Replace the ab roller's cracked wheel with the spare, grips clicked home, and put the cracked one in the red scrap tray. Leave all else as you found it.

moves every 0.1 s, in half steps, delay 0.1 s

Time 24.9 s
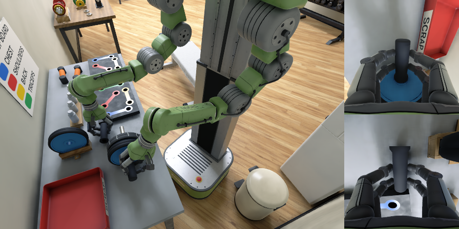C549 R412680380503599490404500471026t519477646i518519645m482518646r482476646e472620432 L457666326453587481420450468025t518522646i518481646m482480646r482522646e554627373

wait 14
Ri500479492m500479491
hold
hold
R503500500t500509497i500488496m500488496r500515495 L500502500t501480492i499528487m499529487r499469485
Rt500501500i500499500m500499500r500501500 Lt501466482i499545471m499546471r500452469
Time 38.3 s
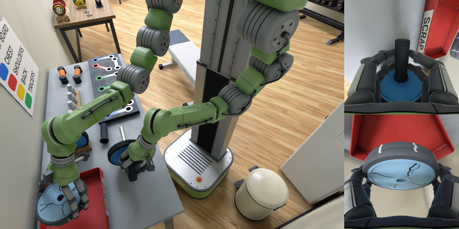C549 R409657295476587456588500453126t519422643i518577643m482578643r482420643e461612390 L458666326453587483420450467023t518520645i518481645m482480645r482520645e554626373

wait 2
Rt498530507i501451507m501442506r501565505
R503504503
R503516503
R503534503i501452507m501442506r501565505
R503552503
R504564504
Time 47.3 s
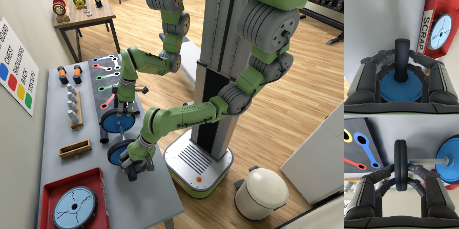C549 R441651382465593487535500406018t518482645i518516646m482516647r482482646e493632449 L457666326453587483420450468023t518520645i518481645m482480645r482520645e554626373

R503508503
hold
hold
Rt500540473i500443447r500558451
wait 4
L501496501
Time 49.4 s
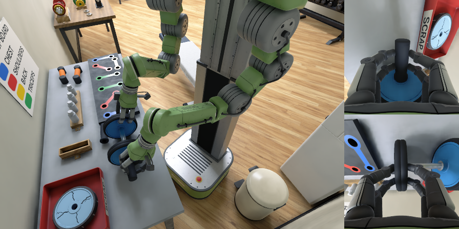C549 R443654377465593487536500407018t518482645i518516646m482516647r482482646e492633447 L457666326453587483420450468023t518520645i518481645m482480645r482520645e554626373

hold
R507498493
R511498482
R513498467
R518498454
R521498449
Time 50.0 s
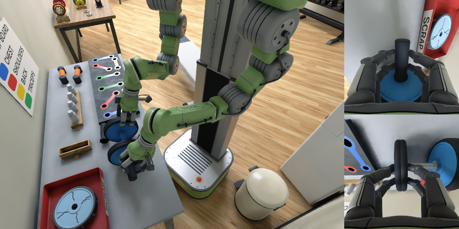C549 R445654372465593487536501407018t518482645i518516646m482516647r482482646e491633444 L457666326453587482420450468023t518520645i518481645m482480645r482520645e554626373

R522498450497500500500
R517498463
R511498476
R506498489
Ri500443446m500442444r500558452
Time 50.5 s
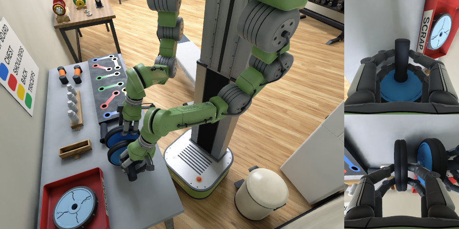C549 R449654361465593487536500407018t518482645i518516646m482516647r482482646e489632436 L457666326453587483420450468023t518520645i518481645m482480645r482519645e554626373

hold
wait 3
R500498503
hold
hold
hold
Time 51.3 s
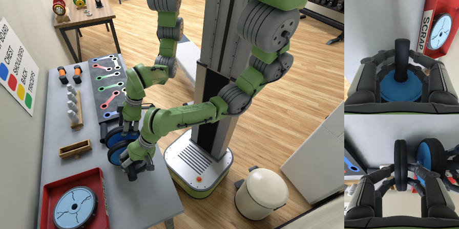C549 R449654361465593486536500407018t518482645i518516646m482516647r482482646e489632436 L457666326453587483420450468023t518520645i518481645m482480645r482520645e554626373

R501502501t500523489i500463479m500462478r500536482
Rt501500500i500499500m500499500r500501500
Rt500499500i500501500m500501500r500499500
R501500501t500499500i500501500m500501500
Ri500501500m500501500r500500499 L501498501503500500500
R501500501t500499500i500502500m500502500r500499500
R504494504t500491500i500511500m500512499r500491500 L501496501500500500500
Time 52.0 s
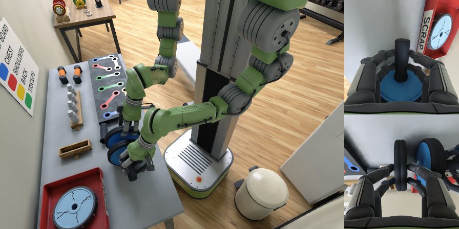C549 R449654361465593486536500407025t518479646i518519647m482519648r482479647e489632436 L457666326453587483420450467023t518520645i518481645m482480645r482519645e554626372

R507482505t500482500i500517499m500517498r500484499
R508468509499506499500t500482500i500518499m500518499r500483499 L503498503
R505460514496514498500t500490501i500512500r500489500 L503500503497500500500
R488468519490530495500t500498500m500505500
R466482525483548491500t500501500i500502500
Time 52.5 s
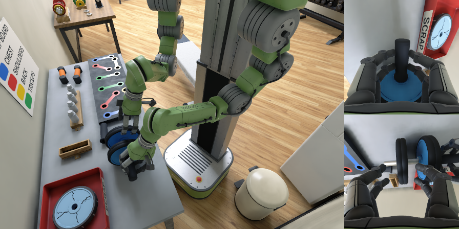C549 R450647363465593486528497404063t518460646i518538647m482539646r482461646e489629436 L458666326454587481420450468023t518520645i518481645m482480645r482520645e554626373

R450492529479560489500t500501500 L500500500500500500500
R443500530478564488500
R441504530478566488500
R442508531479566486500 Lt501461475i499554454m499554454r499445454
R443520530484566482500
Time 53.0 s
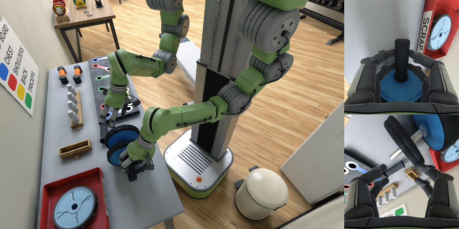C549 R435647371469594487469478407064t518461646i518541646m482539646r482461647e487626437 L457666326454587481420450468023t518520645i518481645m482480645r482520645e554626373

R443532527487564477500
R443542527490564471500 L501498501
R443550527493562466500
R448552526493560466500
R453550526494554470500
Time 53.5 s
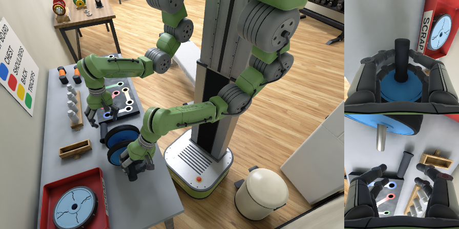C549 R420658378490599492417487446063t518461646i518540646m482539646r482461647e480622434 L458666326454587481420450468023t519520645i518481645m482481645r482520645e554626373

R464536519495540477500
R477520513498526486500
R491508508497514494500
R500502503
hold
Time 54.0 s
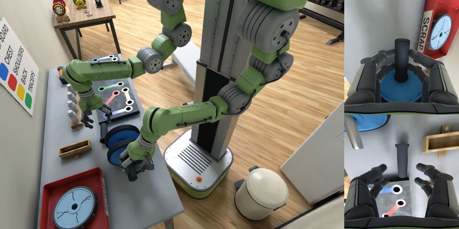C549 R413666382504599489404501472063t518461646i518540646m482539646r482461647e472620432 L457666326454587481419450468023t519520645i518481645m482481645r482520645e554626373

R503498500501498501500
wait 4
R503498500
hold
hold
R501508499t500503500i500497500m500497500r500503500
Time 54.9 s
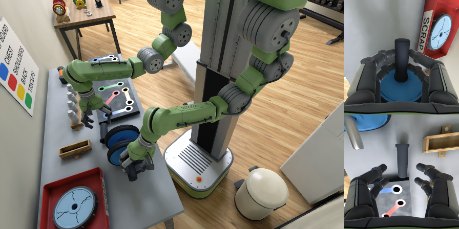C549 R413666382503599490404500471063t518461646i518540646m482539646r482461647e472620432 L458666326454587481420450468023t519520645i518481645m482481645r482520645e554626373

R503522497t500505500i500495500m500495500r500505500
R502538496500502500500t500505500i500495500m500495500r500505500
R502548496t500505500i500495500m500495500r500505500e503528500 Le499498499
R502546496t500505500i500495500m500495500r500505500
R502538496499500501500t500505500i500495500m500495500r500505500
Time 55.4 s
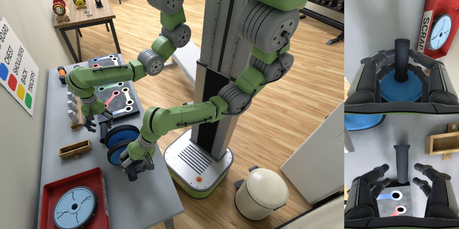C549 R413674381504599490404501472053t518466647i518535646m482534646r482466647e472623432 L457666326454587481420450468023t519520645i518481645m482481645r482520645e554625373

R501526499t500505500i500495500m500495500r500505500
R503516500t500505500i500495500m500495500r500505500
Rt500505500i500495500m500495500r500506500
R503500500t500505500i500495500m500495500r500506500
Rt500505500i500495500m500495500r500506500
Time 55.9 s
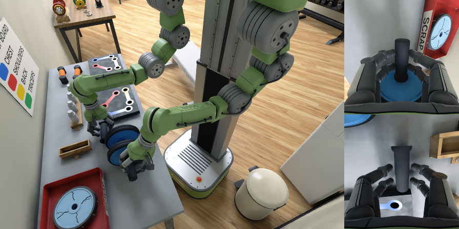C549 R413680380503599490404500472037t518474647i518528647m482527646r482473647e473626432 L457666326454587481420450468023t519520645i518481645m482481645r482520645e554625373

Rt500505500i500495500m500495500r500506500
Rt500505500i500495500m500495500r500506500
Rt500503499i500495499m500495499r500506498
Rt500509496i500485495m500485495r500515494
Rt500515493i500476490m500476490r500523490
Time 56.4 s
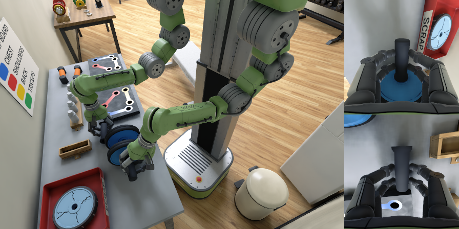C549 R413680380503599490404500472029t518479647i518524647m482523647r482479647e473626432 L457666326454587481420450468023t519520645i518481645m482481645r482520645e554625373

R501496501t500517493i500475489m500474489r500524489
R500484503t500516494i500476490r500524490
R503470506
R513456515501498501500
R526450525503496500500
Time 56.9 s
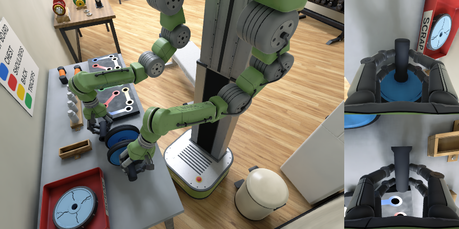C549 R413676381503599490404500472026t518480646i518522646m482522646r482480646e473625433 L457666326454587481419450468023t519520645i518481645m482481645r482520645e554625373

R544456533503492500500
R558466537504490502500
R562478533504492502500
R558488525504496499500
R546494515
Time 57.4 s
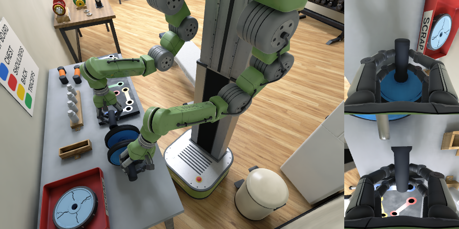C549 R426667389502600492406499466026t518480646i518522646m482522646r482480646e483622440 L458666326454587481420450468023t519520645i518481645m482481645r482520645e554625373

R529498508
R514500504500498500500
hold
hold
hold
hold
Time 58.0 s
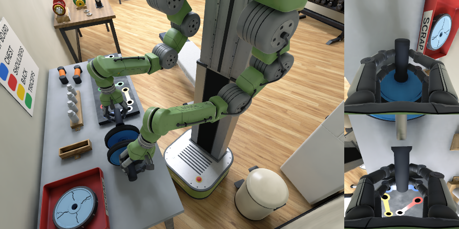C549 R431666391502600493407499465026t518480646i518522646m482522646r482480646e488622443 L457666326454587481419450468023t519520645i518481645m482481645r482520645e554625373

R503498497
R506498492
R506498486
R508498482500498500500
R508498482
R506500489
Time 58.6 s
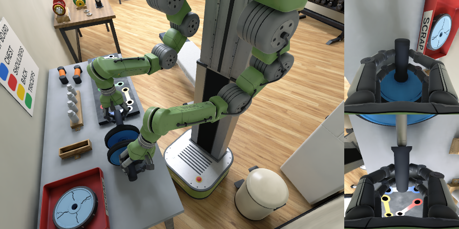C549 R433666388502600494407500464026t518480646i518522646m482522646r482480646e487621442 L457666326454587481420450468023t519520645i518481645m482481645r482520645e554625373

R503500494
hold
hold
hold
R506498492t500527487i500461479m500461478r500538479 L501500501
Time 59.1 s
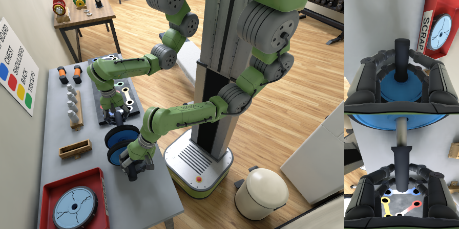C549 R433666386502600493407500464026t518480646i518522646m482522646r482480646e486621442 L458666326454587481419450468023t519520645i518481645m482481645r482520645e554625373

R509498481t500540475i500446460m500446459r500553459
R516498467t500542471i500444455m500444454r500555454
R519498456
R518498451
R519498453t500541472 L501498501
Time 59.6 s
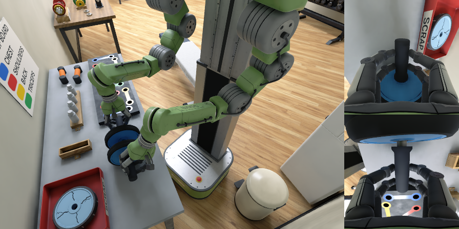C549 R436666378502600494407500464024t519481645i518522645m482521645r482481645e485621439 L458666326454587481420450468023t519520645i518481645m482481645r482520645e554625373

R519498458r500554455
R516498464 L501498504
R513498469 L500498508
R511498474 L498498513
R510498478 L495498515
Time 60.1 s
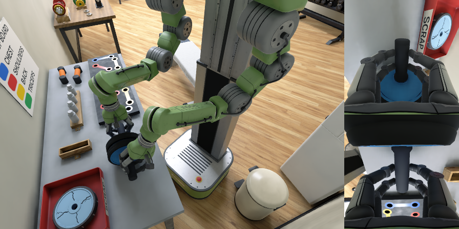C549 R440667367502600494407500464024t519481645i518522645m482521645r482481645e482620433 L457666326454587481420450468023t519520645i518481645m482481645r482520645e554626373

R511496476496502498500 L493500522t499460473i500554455m500554455r500445455
R513494475 L493500525
R513496475 L496502525
L493504525
L493504525
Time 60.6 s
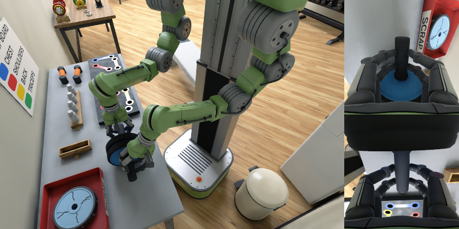C549 R441667366502600495407500464024t518481645i518522645m482521645r482481645e482619432 L457666326454586479420449468021t519519644i518482645m482481645r482519645e554626373

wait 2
R511494479 L495504521
R509494483 L496504517
R506496492 L500504508
R503496497 L503502503
R503496500 L504502499
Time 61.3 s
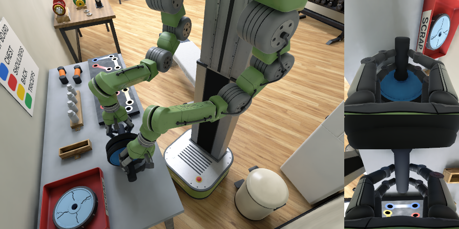C549 R441667366502600494407500464024t518481645i518522645m482521645r482481645e482619432 L457666326454586480420450468021t519519644i518482645m482481645r482519645e554626373

R501498501 L504502496
hold
hold
hold
R500500503500500500500t500523489i500466483m500466483r500534483 L503502497t500478490i500533483m500533483r500467483
